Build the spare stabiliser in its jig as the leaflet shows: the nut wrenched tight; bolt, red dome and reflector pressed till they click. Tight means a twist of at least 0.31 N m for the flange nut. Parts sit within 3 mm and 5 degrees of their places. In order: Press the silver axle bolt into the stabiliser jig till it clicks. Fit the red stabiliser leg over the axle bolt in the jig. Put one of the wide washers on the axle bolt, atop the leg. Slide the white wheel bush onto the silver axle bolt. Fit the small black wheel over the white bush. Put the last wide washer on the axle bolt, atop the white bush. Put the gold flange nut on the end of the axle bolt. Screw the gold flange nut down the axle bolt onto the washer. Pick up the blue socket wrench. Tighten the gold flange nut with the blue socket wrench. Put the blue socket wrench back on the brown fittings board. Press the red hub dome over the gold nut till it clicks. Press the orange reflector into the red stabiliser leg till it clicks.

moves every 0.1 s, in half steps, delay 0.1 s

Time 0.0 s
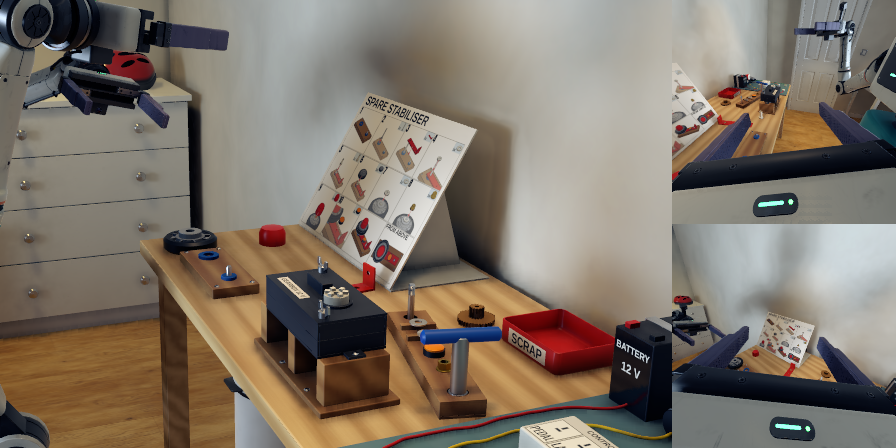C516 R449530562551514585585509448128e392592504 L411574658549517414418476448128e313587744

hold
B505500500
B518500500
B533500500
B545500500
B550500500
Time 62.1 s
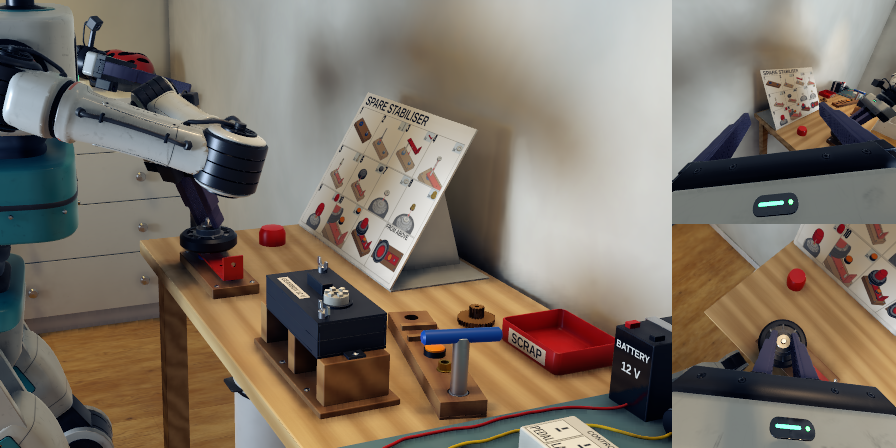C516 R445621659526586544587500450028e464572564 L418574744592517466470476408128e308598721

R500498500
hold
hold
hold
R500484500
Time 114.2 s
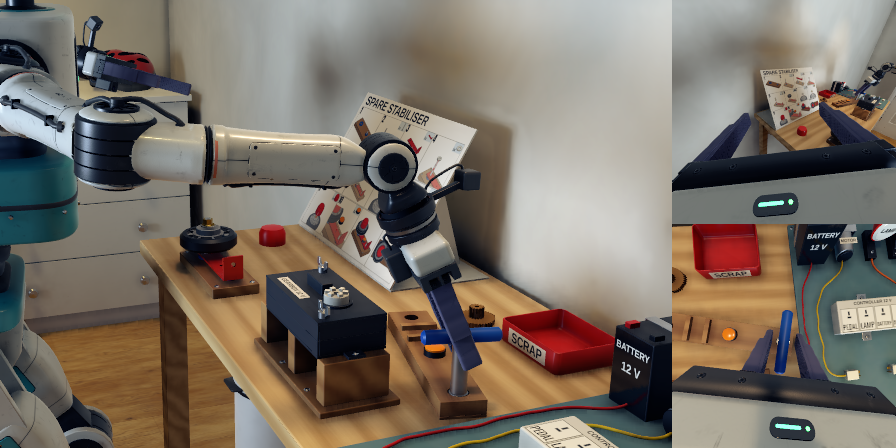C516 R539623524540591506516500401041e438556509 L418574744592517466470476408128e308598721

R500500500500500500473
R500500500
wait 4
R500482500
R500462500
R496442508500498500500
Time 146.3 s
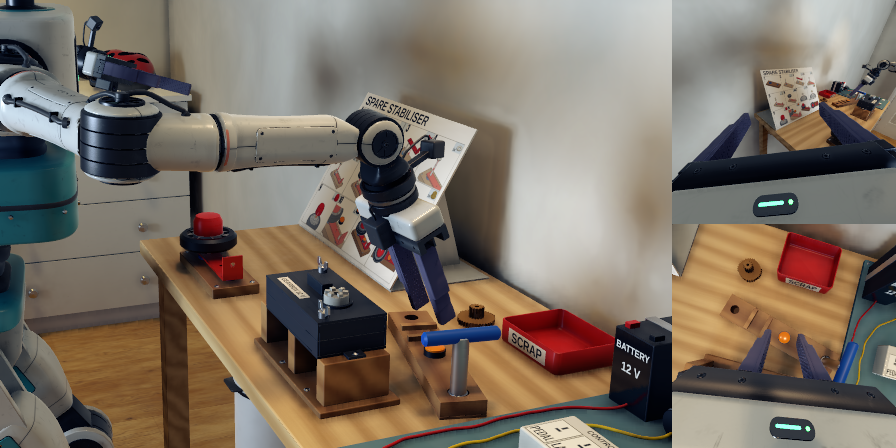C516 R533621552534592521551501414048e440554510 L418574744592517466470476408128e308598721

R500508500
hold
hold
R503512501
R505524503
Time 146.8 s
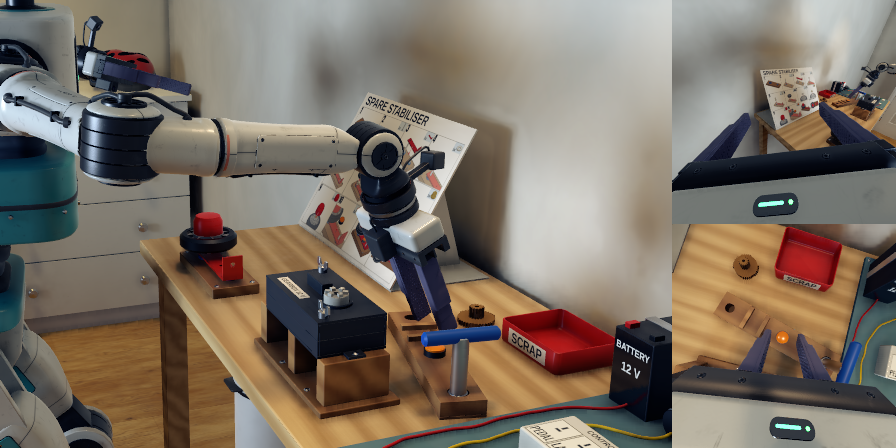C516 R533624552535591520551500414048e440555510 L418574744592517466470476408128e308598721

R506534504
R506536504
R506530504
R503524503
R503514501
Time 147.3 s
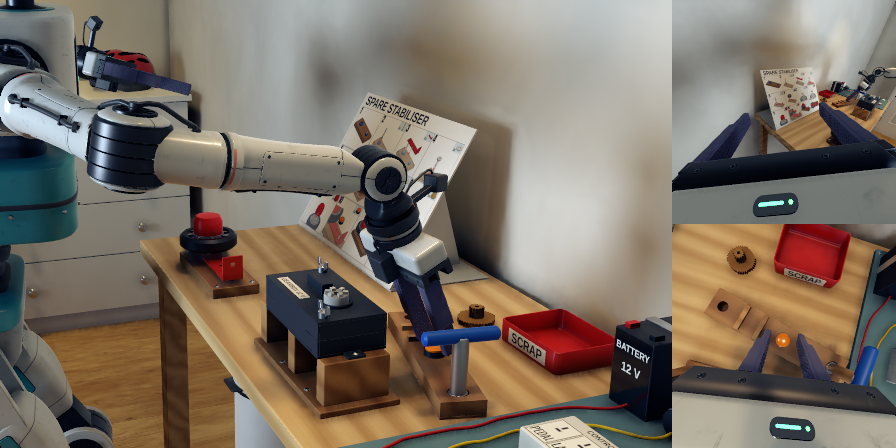C516 R534632553535591520551500414048e442557512 L418574744592517466470476408128e308598721

hold
hold
R500498500500502500460
R500500500500502500460
R500500500500500500460
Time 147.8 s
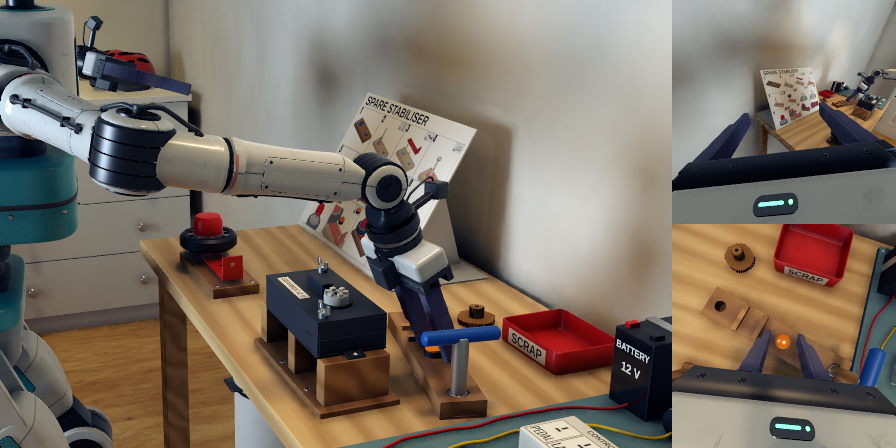C516 R535634553535591520550500414048e442558513 L418574744592517466470476408128e308598721

R500500500500500500461
hold
hold
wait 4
R500482500
R497460503500498500500
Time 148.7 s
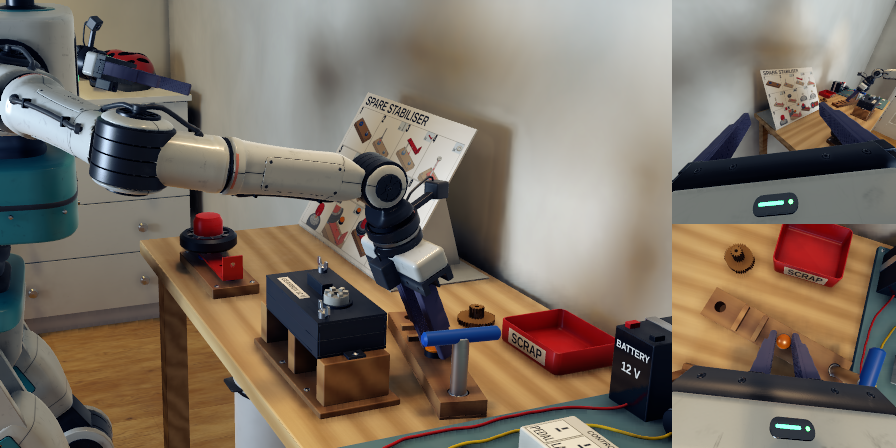C516 R535633553535591520550500413028e442558512 L418574744592517466470476408128e308598721

R486446515500494500500
R475442533500486500500
R454452561501476502500
R432464583501468502500
R421478593500460500500
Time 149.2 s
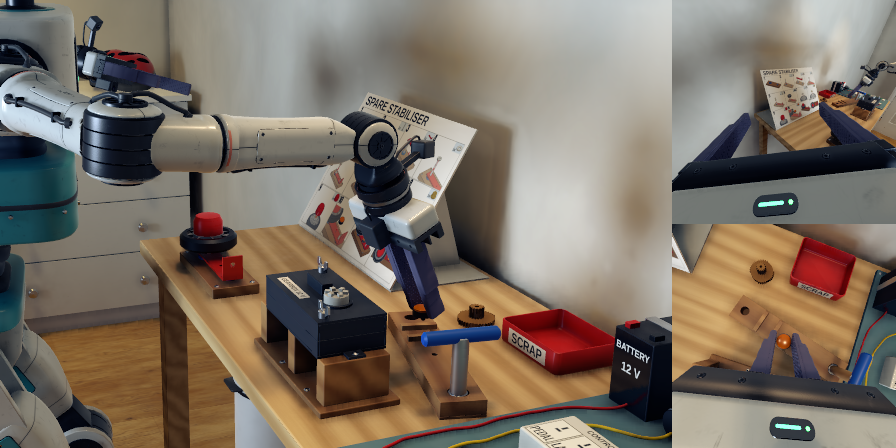C516 R527620563532591525561500421028e439554510 L418574744592517466470476408128e308598721

R415486595500458500500e497494497
R413492595501456502500e503492501
R411492596501456502500
R410492594501456502500
R410492592501456502500
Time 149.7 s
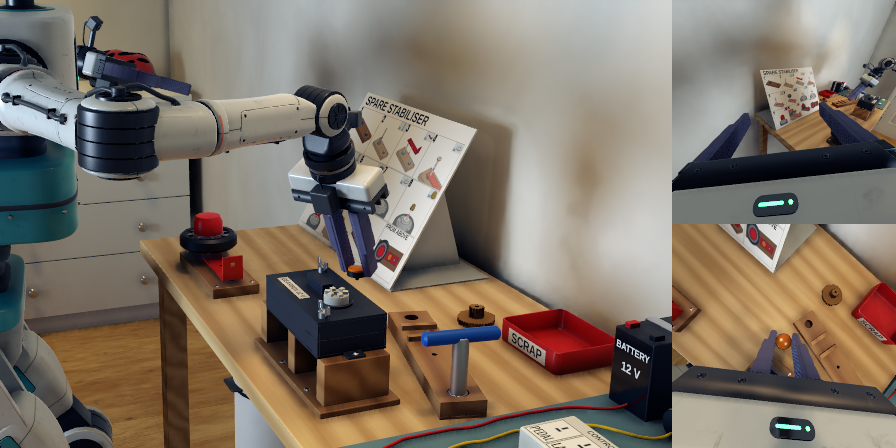C516 R506616587522591534586499448028e439553510 L418574744592517466470476408128e308598721

R407494589501456502500
R405496585501456502500
R405500583501456502500e531496532
R402502582501458502500
R400502580503460501500
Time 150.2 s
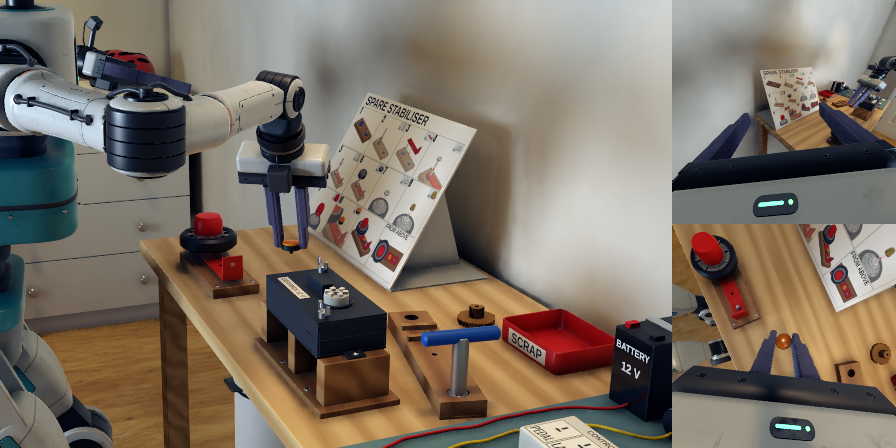C516 R480615612505592540599500488028e447553517 L418574744592517466470476408128e308598721

R403506577503460501500
R414518567500464500500
R430530556500470500500
R456536533501482502500
R483534512
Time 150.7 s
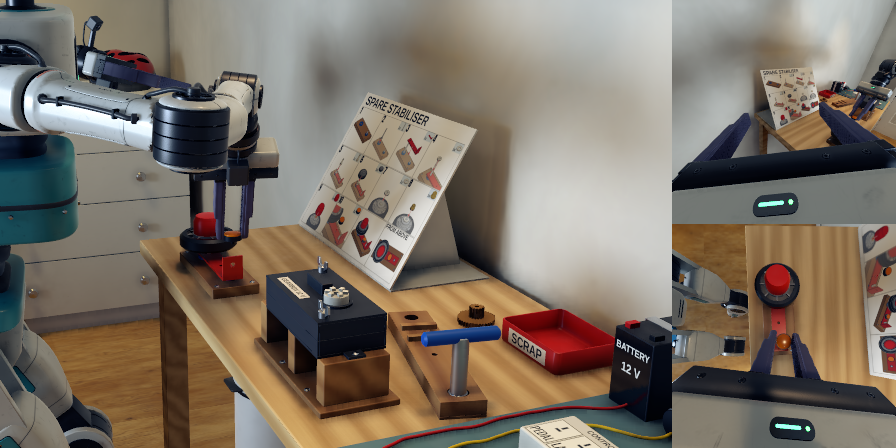C516 R456619632491592539597500524028e457556531 L418574744592517466470476408128e308598721

R496522501
hold
hold
hold
R497502516502500499500
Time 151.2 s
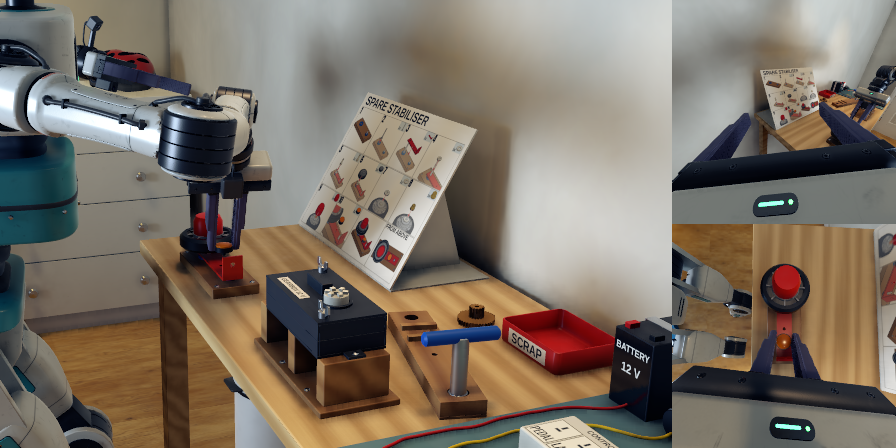C516 R453624634489591539597500526028e457559533 L418574744592517466470476408128e308598721

R493504530
R491508532
R493512525
R496516514
R499520504
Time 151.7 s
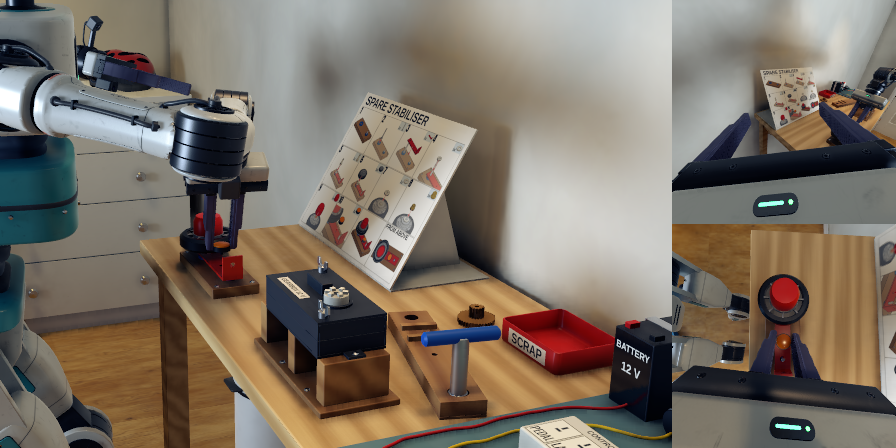C516 R452626641489591540597500526028e460561539 L418574744592517466470476408128e308598721

R500520500e500502500
R500520500
R500518500
R500518500
R500510500
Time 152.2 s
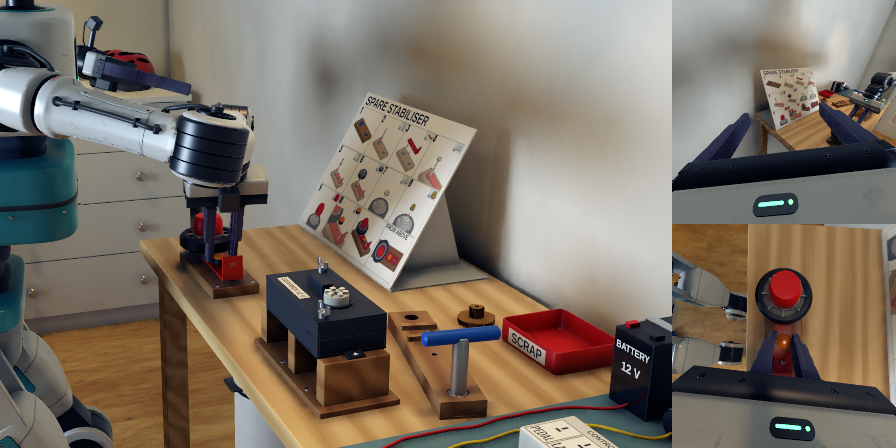C516 R452631641489591540597500526028e460562539 L418574744592517466470476408128e308598721

R502504499499500498500
hold
hold
R501510502
R501520502
R501526502
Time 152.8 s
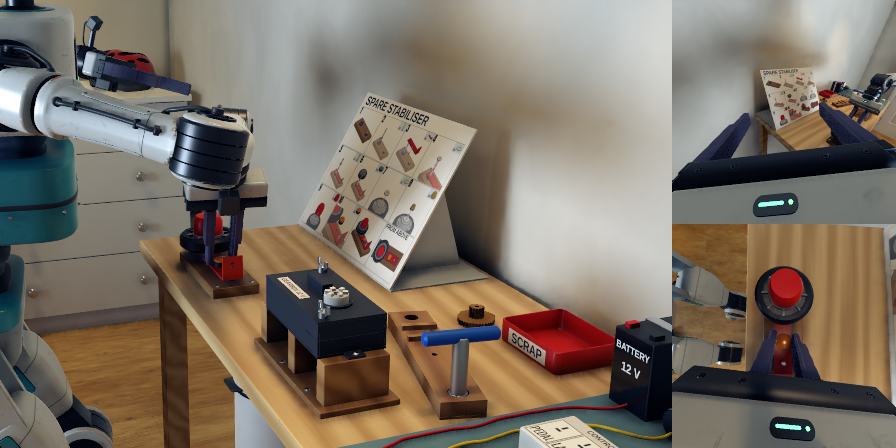C516 R452632641490591540596499526028e460563539 L418574744592517466470476408128e308598721

R501530502
hold
hold
R500520500
R500512500
R502504499
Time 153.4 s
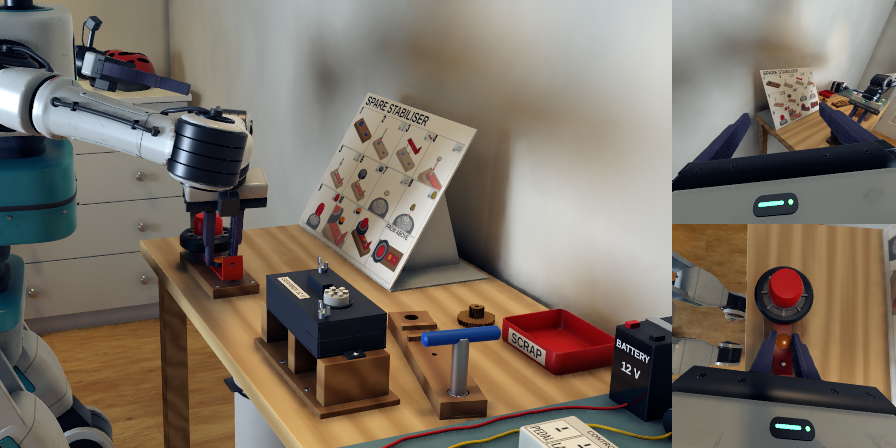C516 R452632641490591540596499526028e460563539 L418574744592517466470476408128e308598721

R502500499
R502498499
hold
hold
hold
R501514502
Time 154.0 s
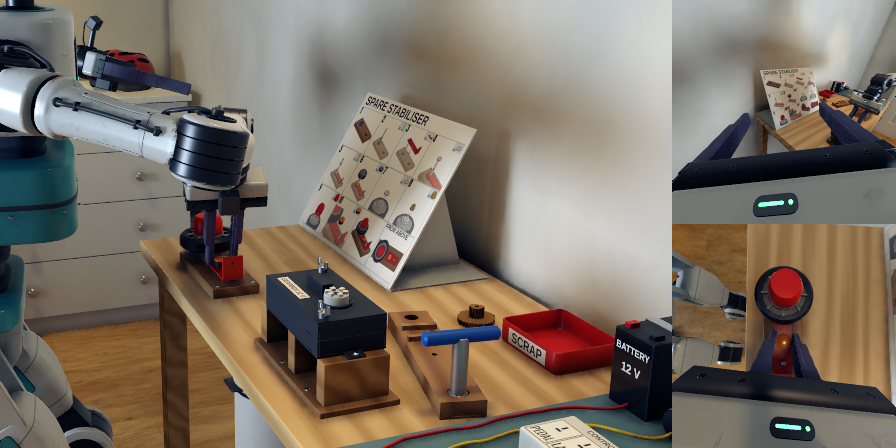C516 R452632641490591539597500526028e460563539 L418574744592517466470476408128e308598721

R499526503
R499534503
R499540503
R499540503
R501536502
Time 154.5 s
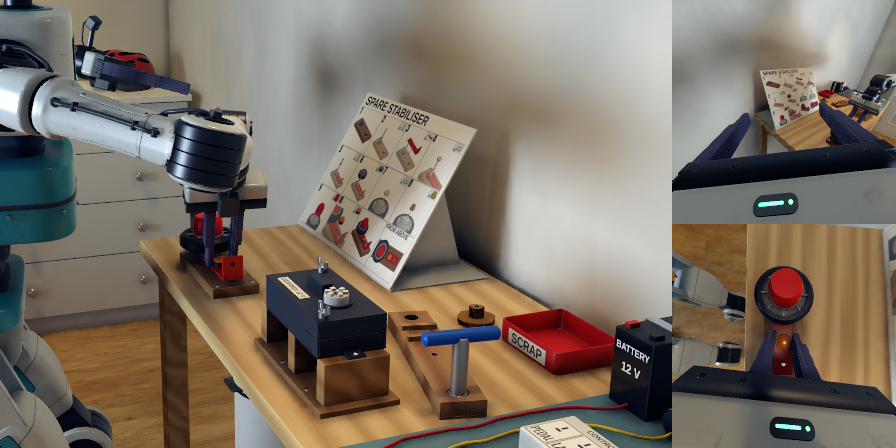C516 R452633641490591540596499526028e460564539 L418574744592517466470476408128e308598721

R500526500
R500512500
R501504497
R501496497
hold
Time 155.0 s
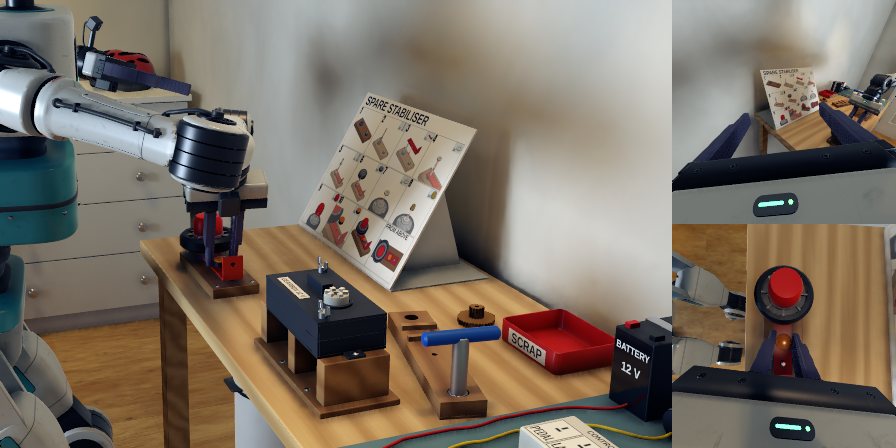C516 R452633641490591540596500526028e460564539 L418574744592517466470476408128e308598721

hold
R500500500
hold
hold
hold
R500502500500500500513
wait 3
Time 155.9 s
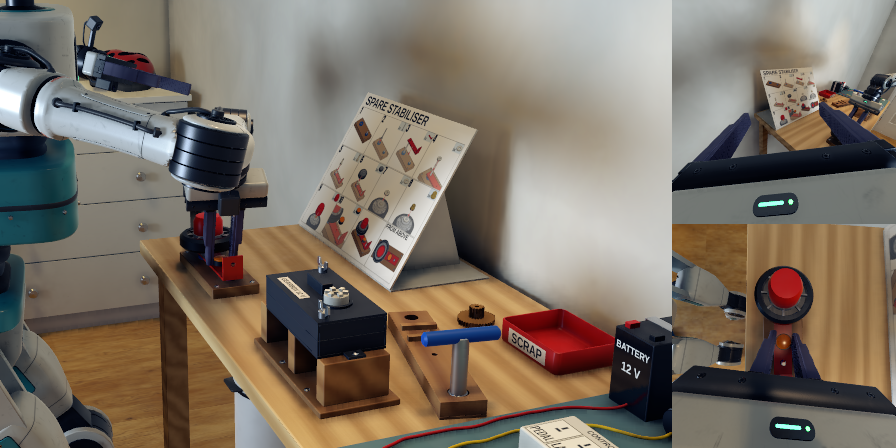C516 R452632641490591540597500526041e460564539 L418574744592517466470476408128e308598721

hold
R500492500
R500482500
R499478503
R500482506
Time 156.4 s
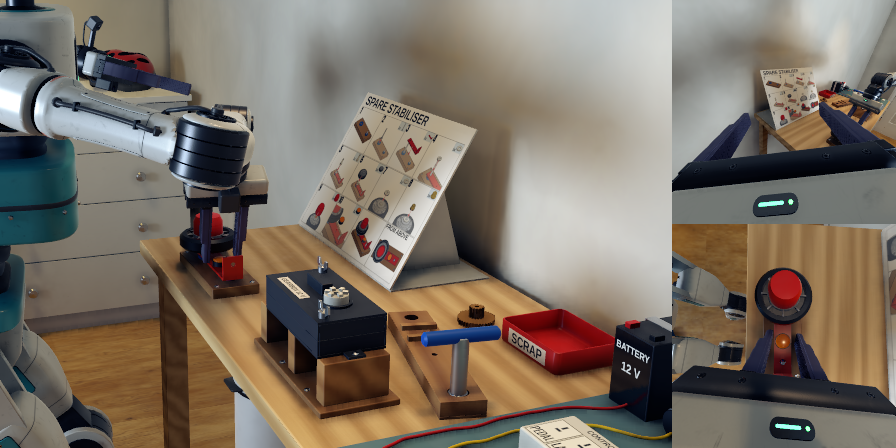C516 R452630641490591540597499526041e460563539 L418574744592517466470476408128e308598721

R499490504
hold
R500500500
R500500500500500500460
hold
hold
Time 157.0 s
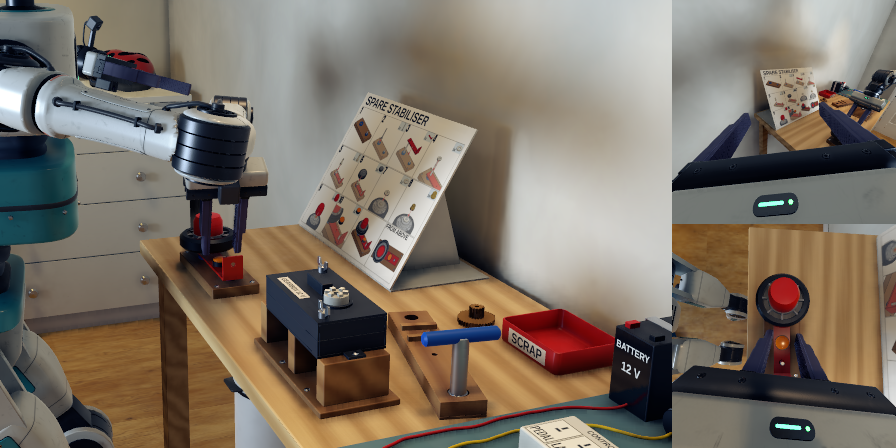C516 R452628642490591539597500526041e460562540 L418574744592517466470476408128e308598721

hold
hold
hold
hold
R501506502
R501510502
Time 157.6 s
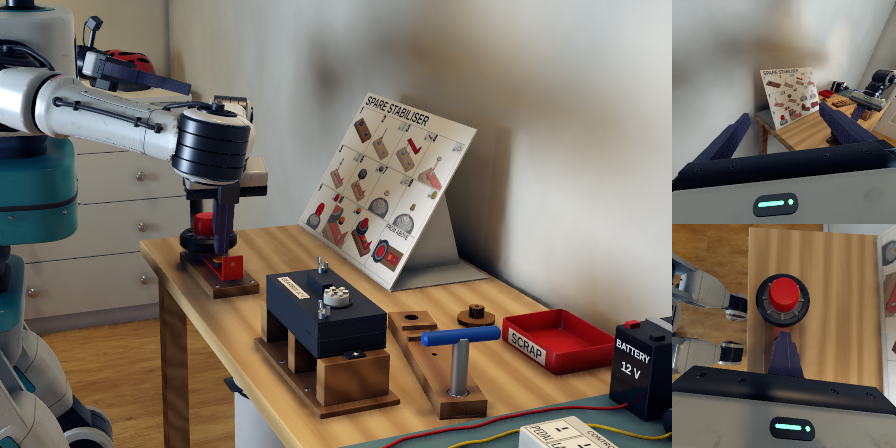C516 R452628642490591540597499526000e460562540 L418574744592517466470476408128e308598721

R500512500
R500512500
R500514500
R500520500
R501526502
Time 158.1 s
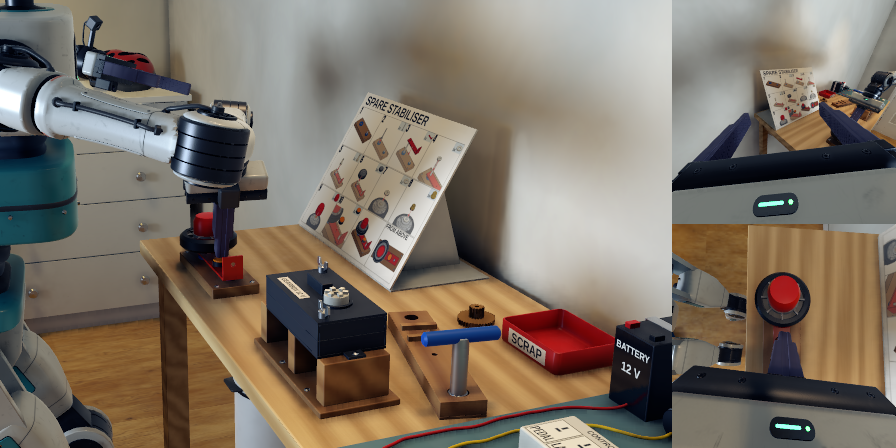C516 R452629642490591540596499526000e460563540 L418574744592517466470476408128e308598721

R499530503
hold
R498530501
hold
hold
R500520500e501502502
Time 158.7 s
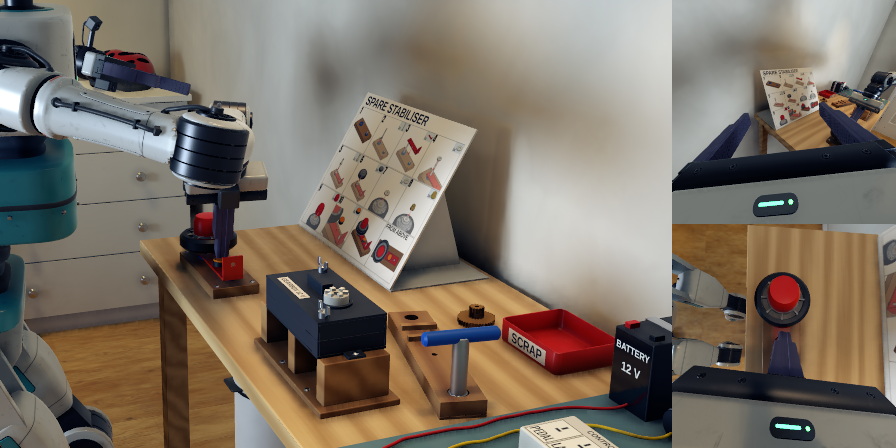C516 R452630642490591540596499526000e460563540 L418574744592517466470476408128e308598721

R499510498e501496504
R499500498
R499490498
R500488500
hold
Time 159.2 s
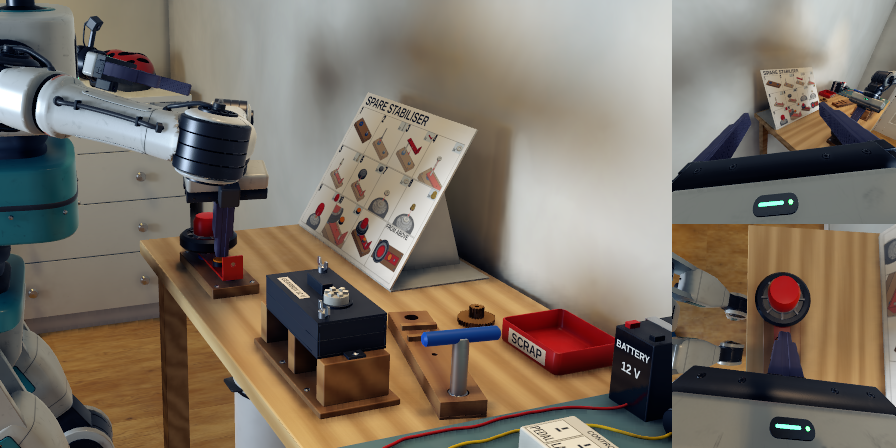C516 R452628642490591539597500526000e461561540 L418574744592517466470476408128e308598721

hold
hold
R500504500
R500510500
R500514500
R500514500
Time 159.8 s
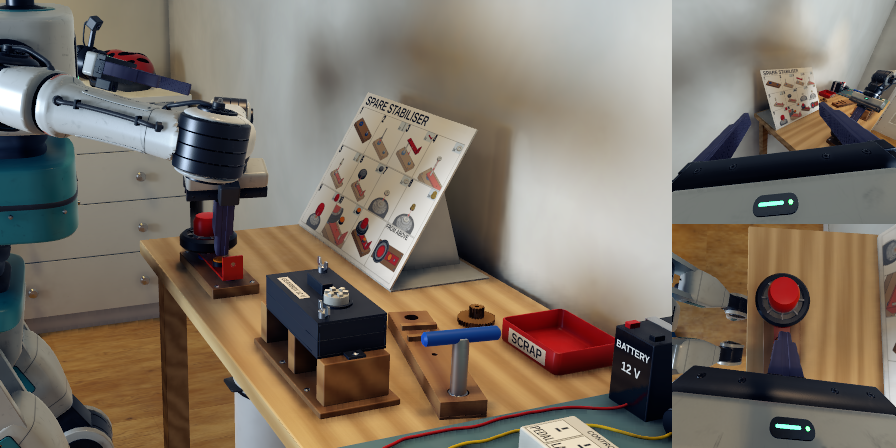C516 R452629642490591540597499526000e460562540 L418574744592517466470476408128e308598721

R500516500
R500522500
R501526502
R499528503
hold
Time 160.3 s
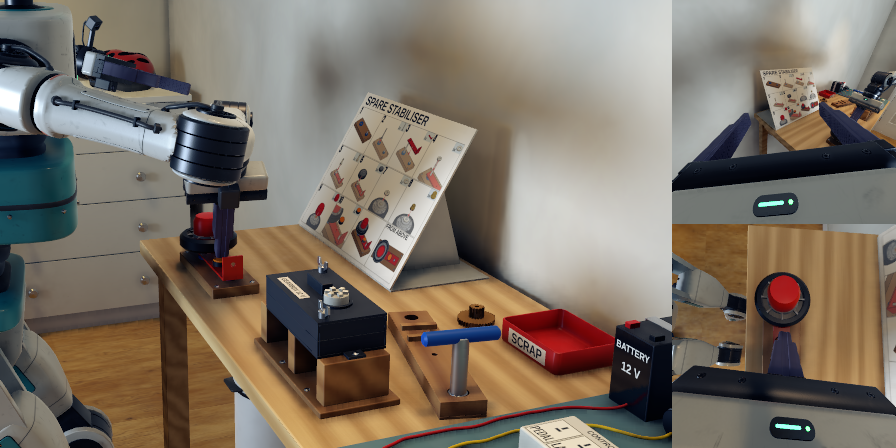C516 R452630642490591540596499526000e460562540 L418574744592517466470476408128e308598721

R498528501
hold
hold
R498534501
R498538501
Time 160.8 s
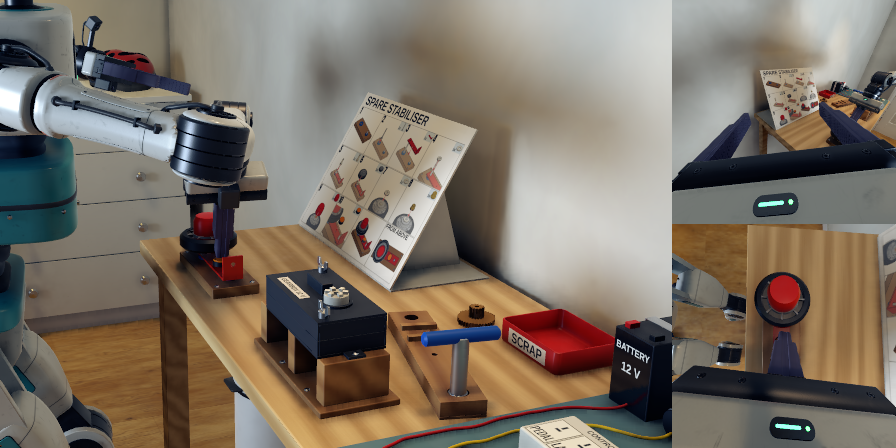C516 R452630642490591540596499526000e460562540 L418574744592517466470476408128e308598721

R498542501
R499546503
hold
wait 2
R496552501497500503500
R496552501495500504500
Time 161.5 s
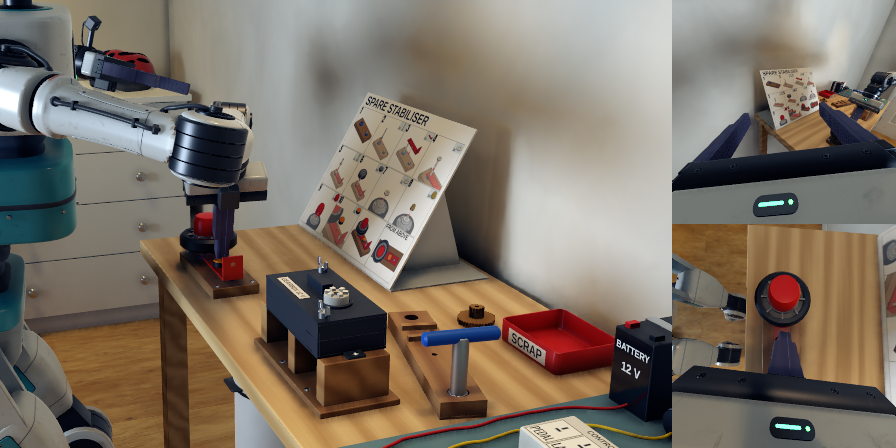C516 R452630642490591540596498526000e460563540 L417574744592517466470476408128e308598721

R496544501
R496534499
R496532499
hold
R496532501499500503500
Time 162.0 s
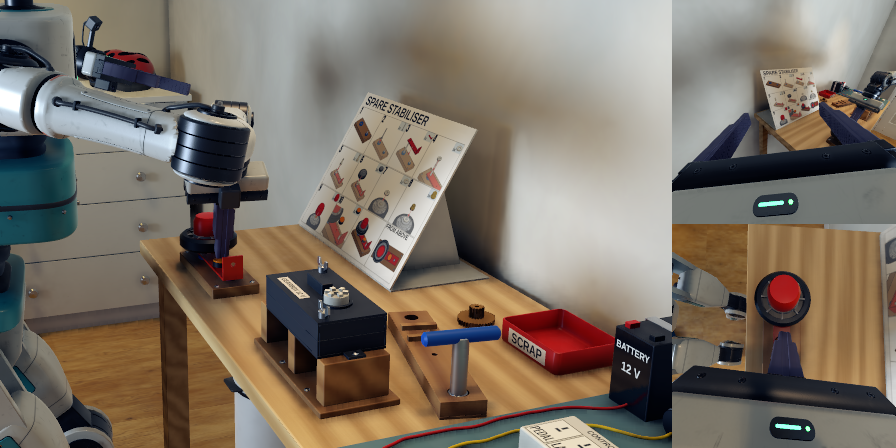C516 R452630642490591539596499526000e460563541 L418574744592517466470476408128e308598721

hold
R496530501
R498518501
R500506500500500500500
R500494500
R500486500502500499540
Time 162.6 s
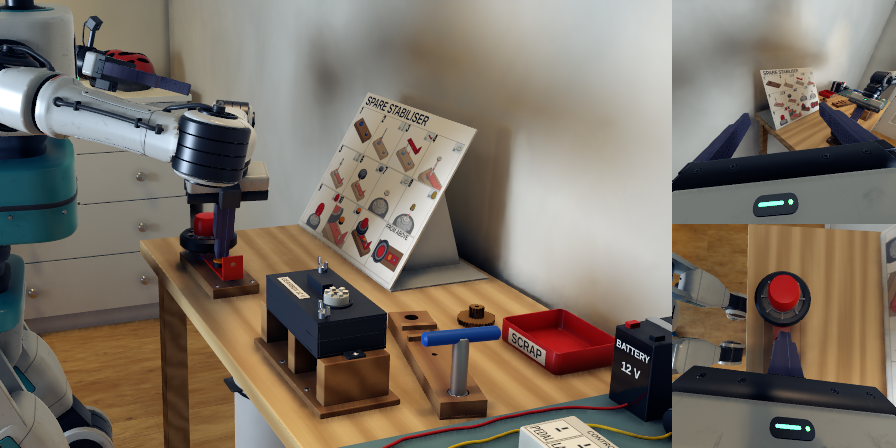C516 R452630642489591539596500526000e460562540 L418574744592517466470476408128e308598721

R500486500502500499540
R500496500500500500540
R500500500500500500537
hold
hold
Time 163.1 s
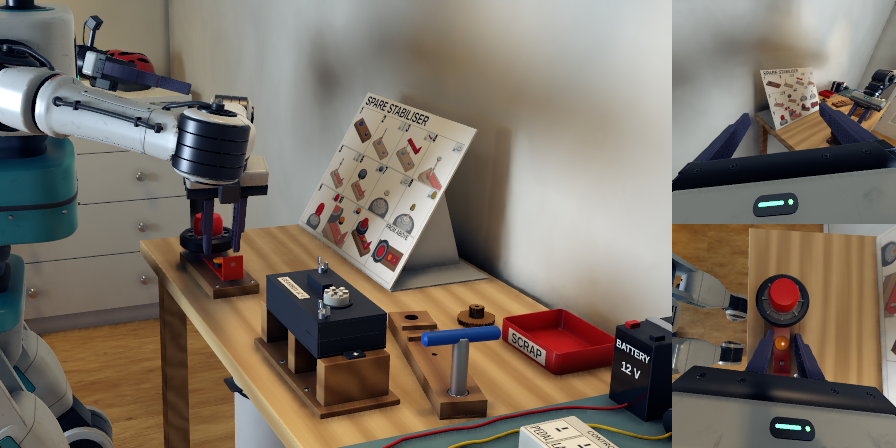C516 R452628642490591540596500526041e460562540 L418574744592517466470476408128e308598721

R500504500
R499510498
R499518496
R501520496
R501518496
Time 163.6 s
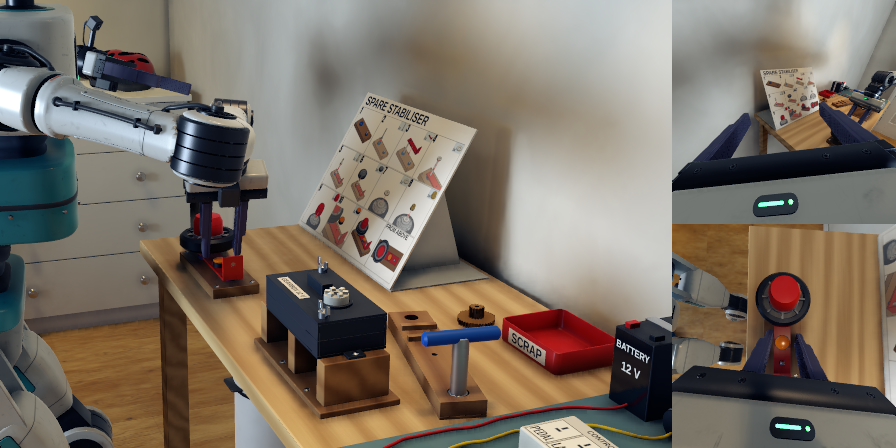C516 R452630641490591540596500526041e460563539 L418574744592517466470476408128e308598721

R501512497
hold
R500502500
R498500501500500500460
hold
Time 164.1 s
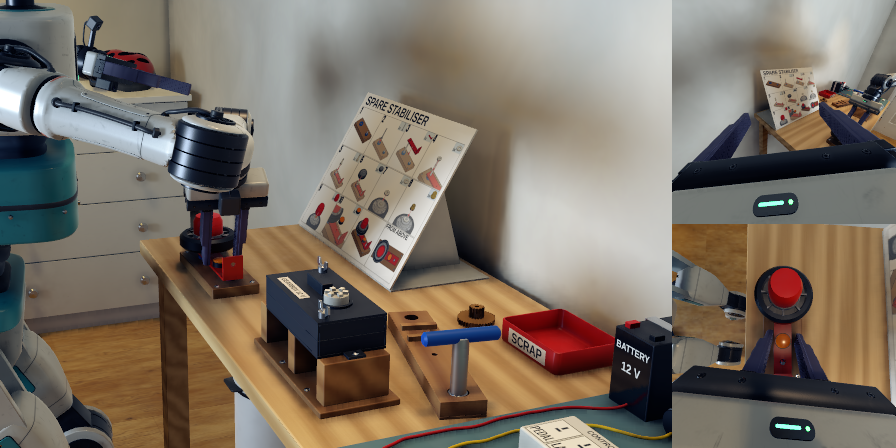C516 R452632641490591540596499526041e460564539 L418574744592517466470476408128e308598721

R500500500
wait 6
R500498500
R500496500
hold
hold
R500498500500500500513
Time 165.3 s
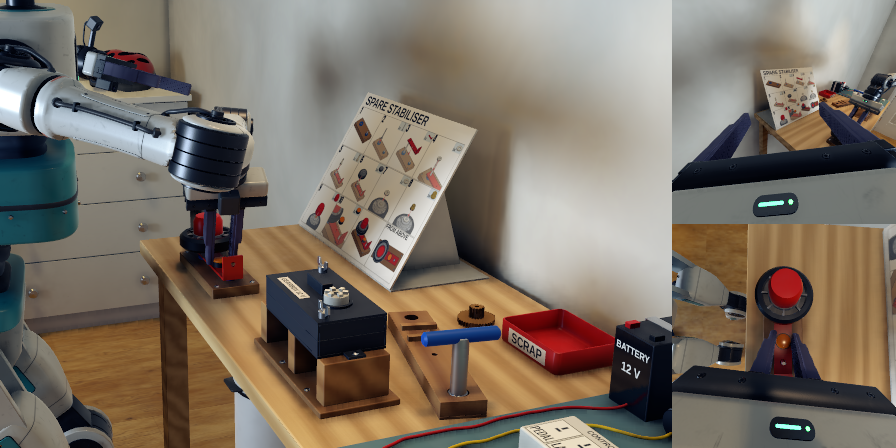C516 R452632641490591540596499526028e460564539 L418574744592517466470476408128e308598721

R500500500
R500502500
hold
hold
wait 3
R500482500e503486501
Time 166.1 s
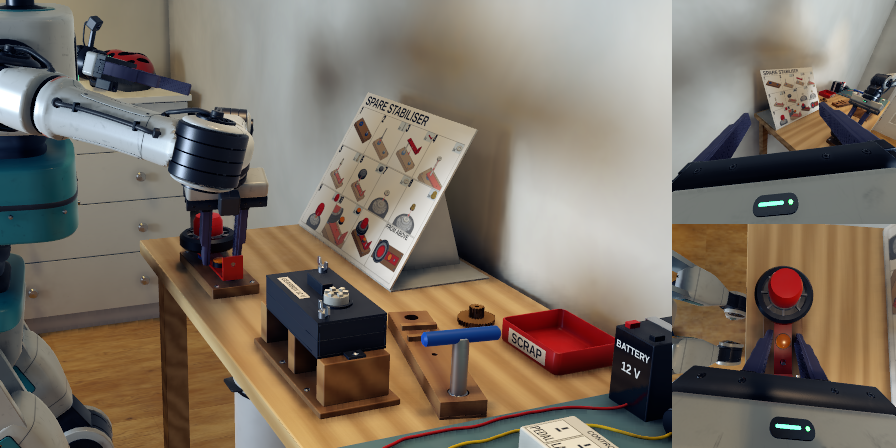C516 R452632641490591540596499526041e460564539 L418574744592517466470476408128e308598721

R499460498500500500536e504472499
R496438493
R487420487
R474408473
R464406459
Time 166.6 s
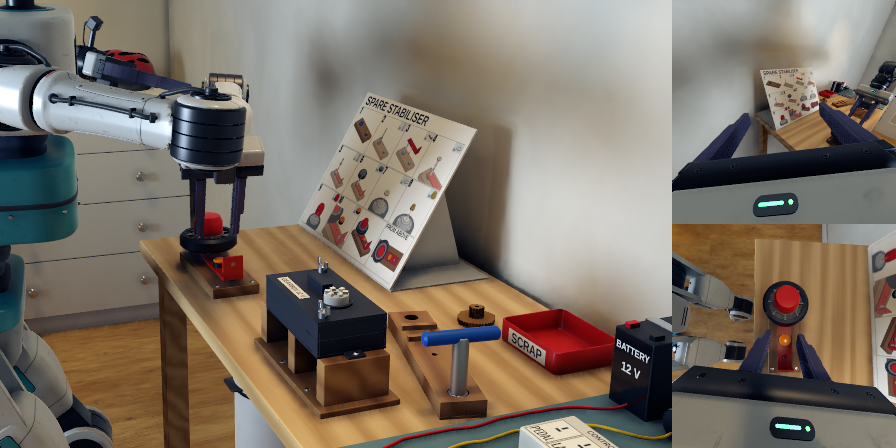C516 R449614637490591540597499526068e459554535 L418574744592517466470476408128e308598721

R461412456
R462424460
R472444471
R484464482
R493484490
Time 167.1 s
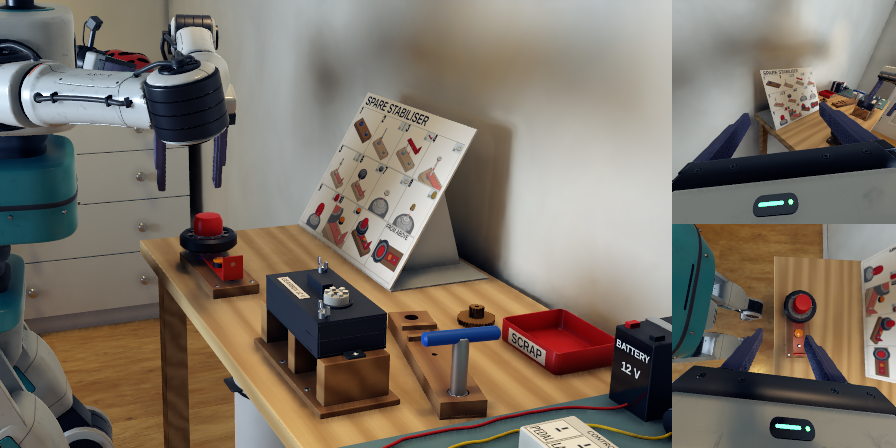C516 R440596629490591540597499526077e455547528 L418574744592517466470476408128e308598721

hold
hold
hold
hold
hold
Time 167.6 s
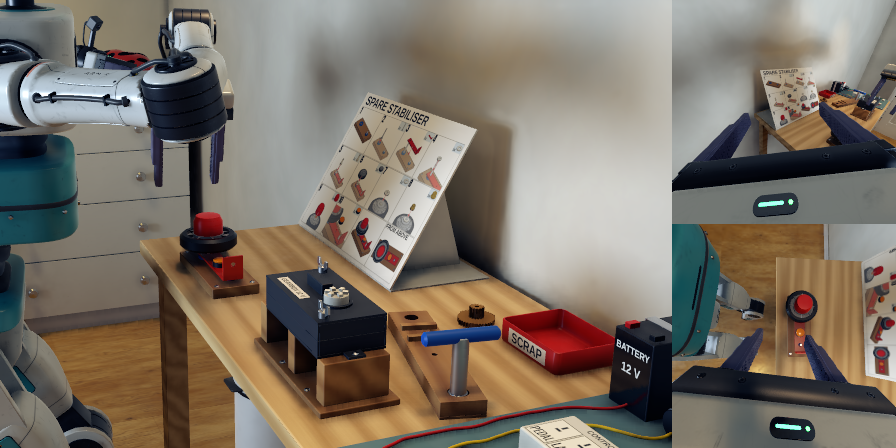C516 R440595628490591540597499526077e455546527 L418574744592517466470476408128e308598721

hold
hold
hold
hold
hold
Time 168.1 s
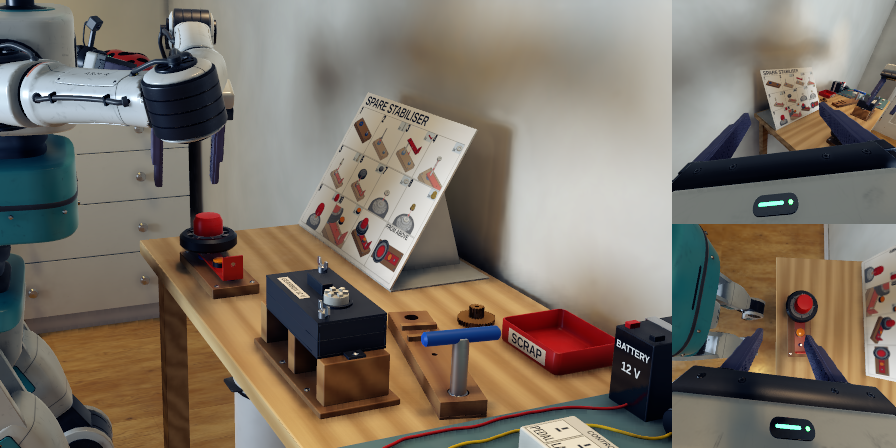C516 R440595628490591540596499526077e455546527 L418574744592517466470476408128e308598721

done
